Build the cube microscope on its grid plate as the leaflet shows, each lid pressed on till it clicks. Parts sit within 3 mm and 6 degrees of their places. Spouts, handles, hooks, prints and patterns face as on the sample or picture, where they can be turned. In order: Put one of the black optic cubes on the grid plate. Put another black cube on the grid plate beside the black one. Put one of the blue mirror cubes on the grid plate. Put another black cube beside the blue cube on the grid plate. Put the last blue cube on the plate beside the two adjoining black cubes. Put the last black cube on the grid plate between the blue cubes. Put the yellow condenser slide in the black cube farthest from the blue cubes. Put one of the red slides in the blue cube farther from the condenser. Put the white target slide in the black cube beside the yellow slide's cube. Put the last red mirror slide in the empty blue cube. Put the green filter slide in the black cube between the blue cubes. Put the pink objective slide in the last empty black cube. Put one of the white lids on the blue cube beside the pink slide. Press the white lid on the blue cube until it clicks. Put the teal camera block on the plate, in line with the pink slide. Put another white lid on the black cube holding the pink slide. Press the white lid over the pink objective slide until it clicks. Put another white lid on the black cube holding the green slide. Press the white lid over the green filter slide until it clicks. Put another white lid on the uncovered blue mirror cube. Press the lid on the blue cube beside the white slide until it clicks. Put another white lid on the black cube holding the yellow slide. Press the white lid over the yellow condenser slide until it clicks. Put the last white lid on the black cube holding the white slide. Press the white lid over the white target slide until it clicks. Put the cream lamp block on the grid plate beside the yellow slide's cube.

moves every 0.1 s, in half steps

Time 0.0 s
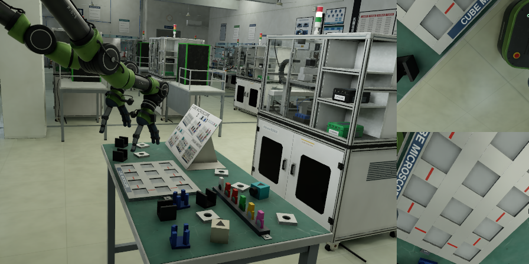C514 R452599582500600500549500587126t500425646i512574647m488574647e420512527 L419584589500600500451500413126t500575645i512426647m488426647e357501562

R497496498t500501500i500499500m500499500 L495498497t500499500i500501500m500501500
R509496497504496500500t500509500i500491500m500491500 L492498512500502496500t500491500i500509500m500509500
R529494492512492500500t500512500i500488500m500488500 L487498535504504491500t500488500i500512500m500512500
R558490485519486500500t500511500i500489500m500489500 L477500564505508484500t500489500i500511500m500511500
R583484475526478500500t500510499i500490499m500490499 L467500591507510478500t500489500i500511500m500511500
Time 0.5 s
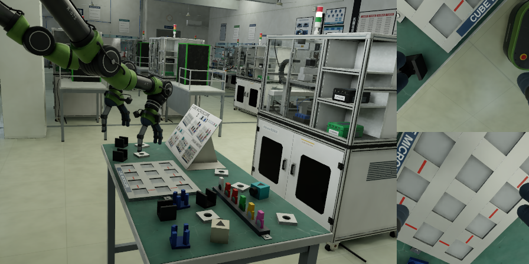C514 R458598581499600507545494589106t500438646i512561647m488561647e421514524 L418584595505600502449504414107t500563646i512439647m488439647e355503563

R605476459532472499500t500503500i500501500m500501500 L454500615510514473500t500497500i500500499m500500499
R621468442535464497500t500508501i500494501m500494501 L439496634512518470500t500492501i500506501m500506501
R627462422533460493500t500503500i500496500m500496500 L424494644516520468500t500497500i500503500m500503500
R625456407530458491500t500504499i500497499m500497499 L411490645520522470500t500497500i500505500m500505500
R616452391523456486500t500502499i500498499m500498499 L400490640522524474500t500498499i500503499m500503499
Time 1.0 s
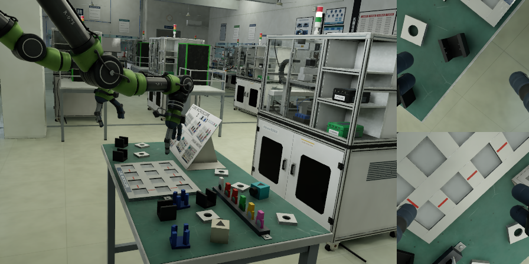C514 R482592569497596529520472594093t500445646i512555647m488555647e426521510 L406583623527596509441523423093t500556646i512445647m488445647e342509571

R604450379519456486500t500506500i500496500m500496500 L390486633522524476500t500494500i500504500m500504500
R592450369513458484500t500517500i500486500m500486500 L379484624523526479500t500481500i500513501m500513501
R580450361508460484500t500499500i500499500m500499500 L368482615523526484500t500495500i500505500m500505500
R566450354502460482500 L360480605525526487500t500505500i500498500m500498500
R555450350496462483500 L354480593524526492500t500511499
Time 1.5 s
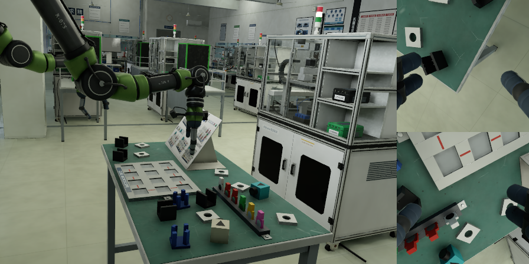C514 R500582542498593535489464593086t500448646i512551647m488551647e427528494 L381580648541589517433543440082t500550646i512451647m488451647e326516575

R542450346492464483500 L345480581523526494500
R532450344488466485500t500499500 L340478570523526498500
R521450342485468486500 L336480558521526501500
R514450342482470488500 L334480547520526506500
R504450343479472489500 L332480534519526508500
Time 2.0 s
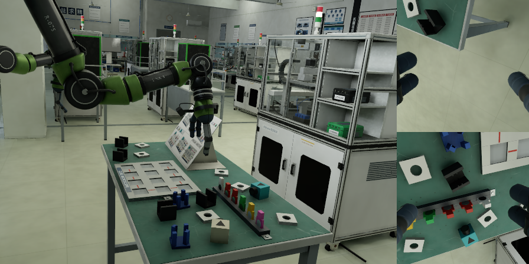C514 R507572510499596527465474590090t500446645i512553647m488553647e422532482 L349576661546586522424551460090t500554645i512448647m488448647e310522574

R495450342477472492500 L330478523517524511500
R487448344474474493500 L328480512516524513500
R479448348473478494500 L327478502514522516500
R473452361473480497500 L327480490511522519500
R471456376475484498500 L329478480509522520500
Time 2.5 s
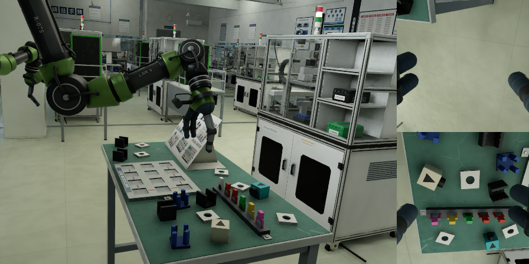C514 R504562480501599510449491586090t500446646i512553647m488553647e416535474 L314572663541588523414546478090t500554645i512448647m488448647e298527570

R471462398478488500500 L330478471506520520500
R477468418483490501500 L333480460505520522500
R482478443487494501500 L336478451501518524500
R490488467 L337478442498518525500
L343476434497516527500
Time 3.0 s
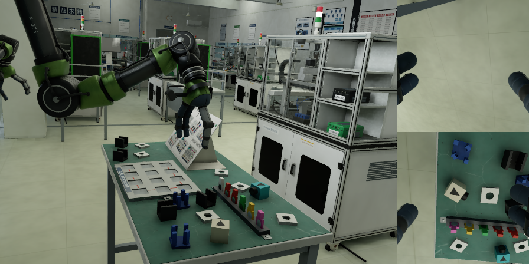C514 R500557466500600501445499583090t500446646i512553647m488553647e412536472 L280568655530593520406532492090t500554645i512448647m488448647e289531562

L347476424495516526500
L352474416493514526500
L355472411490512527500
L362470404487512527500
L370470399485510526500
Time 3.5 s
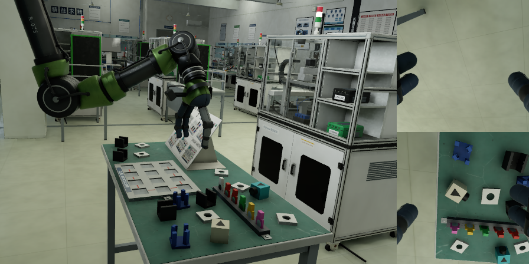C514 R500557466500600500445500583090t500446646i512553647m488553647e412536472 L251563637514598512401515500090t500554645i512448647m488448647e283534554

L383470398484510525500
L397472405484508521500
L419476416485506516500
L436478430487504513500
L456484450491502511500
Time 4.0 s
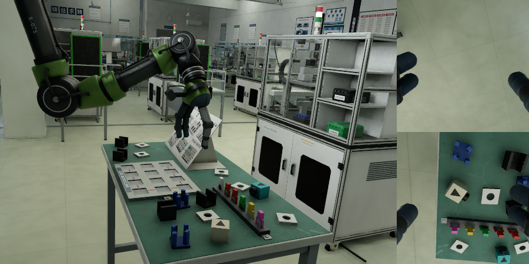C514 R500557466500600500445500583090t500446646i512553647m488553647e412536472 L232558620502600502400502504090t500554645i512448647m488448647e281536547

L475490469
L490496486
hold
hold
L498500499
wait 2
R498498496 L497498498
hold
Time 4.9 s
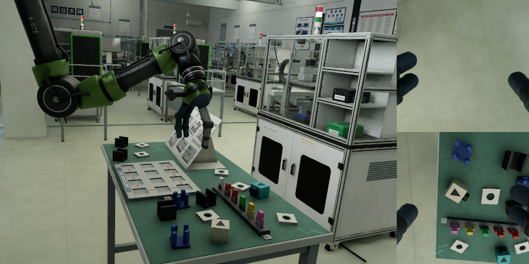C514 R500557466500600500445500583090t500446646i512553647m488553647e412536472 L230557617500600500400500504090t500554645i512448647m488448647e281536545

R498498496
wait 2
B501500499
B505500493
L499500497 B513501483
B523502472
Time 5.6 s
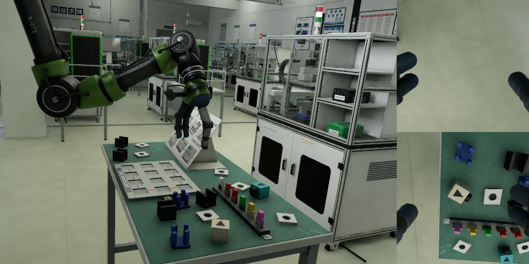C514 R500557463500600500447500585090t500446646i512553647m488553647e413536472 L234556621500600501400500506090t500554645i512448647m488448647e283536549

B532502461
B540502452
L505502507 B546502444
B551502437
B554501432
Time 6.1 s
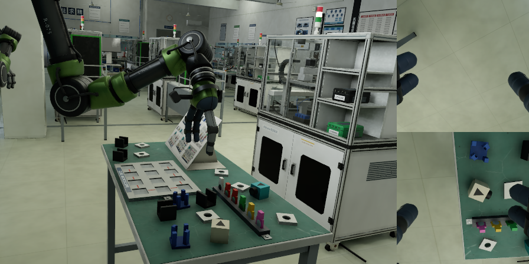C514 R505557452500600500463500593090t500446646i512553647m488553647e421536476 L273557657500600500403500525090t500554645i512448647m488448647e308536576

B557501429
B558501428
B557502428
B555502431
B552501435
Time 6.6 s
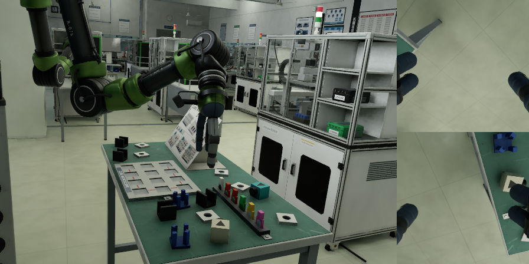C514 R509557432500600500490500599090t500446646i512553647m488553647e433536478 L340557692500600500413500550090t500554645i512448647m488448647e351536604

B547501442
B541502449
B533502458
B525501468
B516501479
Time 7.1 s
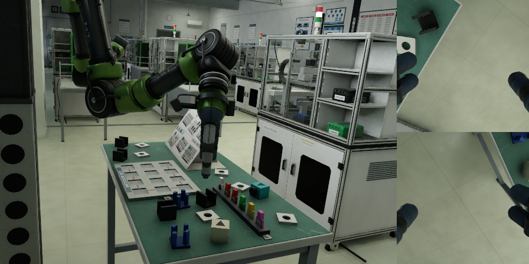C514 R508557419500600500507500600090t500446646i512553647m488553647e441537477 L388557704500600500424500565090t500554645i512448647m488448647e383536616

B508501490
R494498499
hold
hold
hold
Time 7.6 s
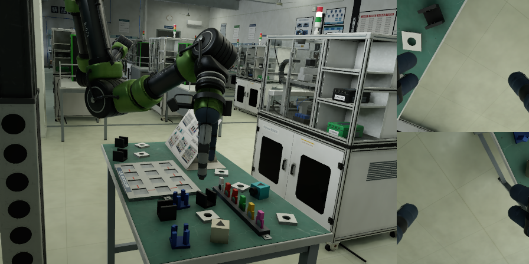C514 R506557417500600500509500600090t500446646i512553647m488553647e442536477 L392557705500600500425500566090t500554645i512448647m488448647e387536617

hold
E506502
E527509
E557518
E584527
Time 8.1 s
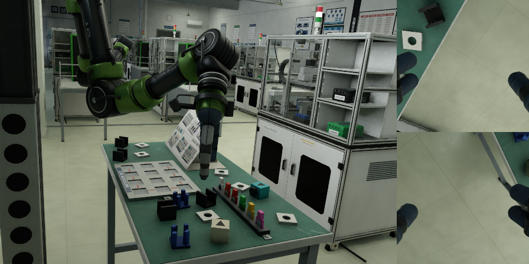C514 R507557417500600500509500600090t500446646i512553647m488553647e442536477 L393557705500600500425500566090t500554645i512448647m488448647e387536617

E595530
E582526
E553517
hold
hold
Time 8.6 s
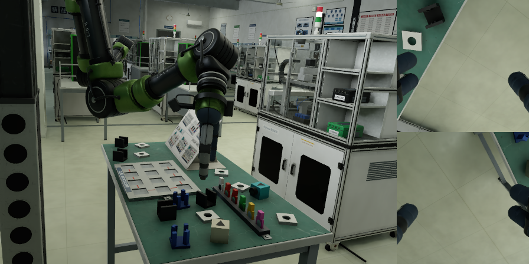C514 R507557417500600500509500600090t500446646i512553647m488553647e442536477 L392557705500600500425500566090t500554645i512448647m488448647e387536617

hold
hold
hold
hold
L509502482500506500500t500494500i500504499m500504499
L521510463497514501500
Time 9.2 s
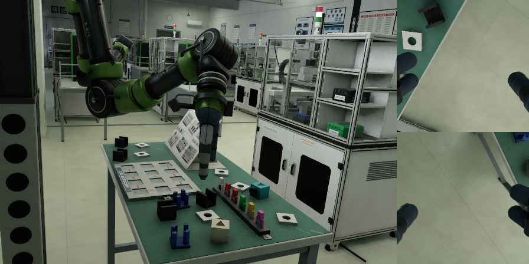C514 R507557417500600500509500600090t500446646i512553647m488553647e442536477 L393557705500600500425500566088t500553645i512449647m488449647e387536617

L536530441497526503500t500494500i500504500m500504500
L544552427495540507500t500496500i500503500m500503500
L545588425494558510500t500490500i500508500m500508500
L543618431493572512500t500499500i500502500m500502500
L535640445493582512500
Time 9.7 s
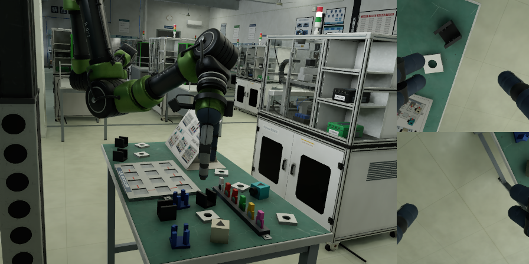C514 R507557417500600500509500600090t500446646i512553647m488553647e442536477 L401569692494600497448499586070t500543645i512456646m488456646e384539601

L525650458492586514500t500504500
L518656471497586514500i500498500m500498500
L513658479499582514500i500499500m500499500
L508648486500572511500
L502632490501558509500
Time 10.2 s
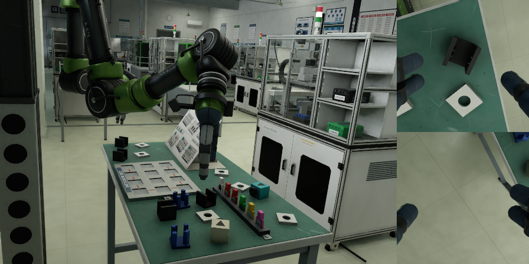C514 R507557417500600500509500600090t500446646i512553647m488553647e442536477 L405600686482598500504501600076t500547645i512454646m488454646e379540589

L500606494502540505500
L499582497503526503500
L499552497
L498526499
L498508499500502500500
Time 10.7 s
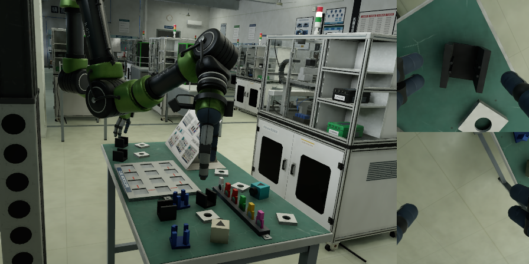C514 R507557417500600500509500600090t500446646i512553647m488553647e442536477 L405616685480598505523500597076t500547645i512454646m488454646e379540589

L497502501
hold
hold
L497512501500504500500t500495500i500505500m500505500
L499524502500510500500
L499534502500510500500t500495500i500505500m500505500
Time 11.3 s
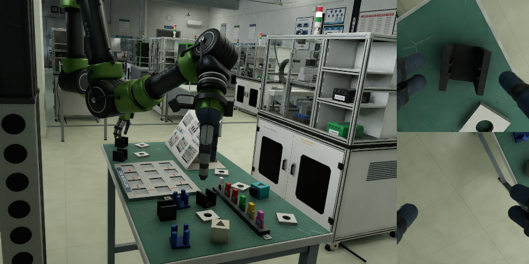C514 R507557417500600500509500600090t500446646i512553647m488553647e442536477 L405618685480598505525500597070t500544645i512457646m488457646e379540589

L499536504501510498500t500495500i500505500m500505500
L499532502t500495500i500505500m500505500
L499524502t500495500i500505500m500505500
L497514501t500495500i500505500m500505500
L498508499t500495500i500505500m500505500
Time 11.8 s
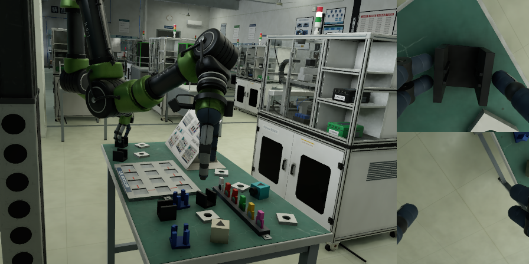C514 R507557417500600500509500600090t500446646i512553647m488553647e442536477 L405624686480598506529500596056t500537645i512464647m488464647e380540590

Lt500495500i500505500m500505500
Lt500495500i500505500m500505500
Lt500500501i500505500m500505500
Lt500497500i500502500m500502500
Lt500491498i500505499m500505499
L497496501t500485496i500508498m500508498
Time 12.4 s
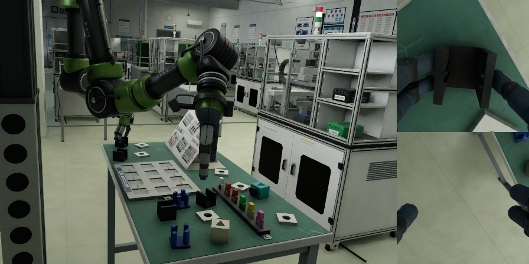C514 R507557417500600500509500600090t500446646i512553647m488553647e442536477 L405624685480598506529500596048t500533645i512468647m488468647e380540590

L498478499i500509498m500509498
L501454492497498501500t500486497i500511498m500511498
L508434469495498502500t500487497i500512498m500512498
L517422440490500503500
L529430402488504504500
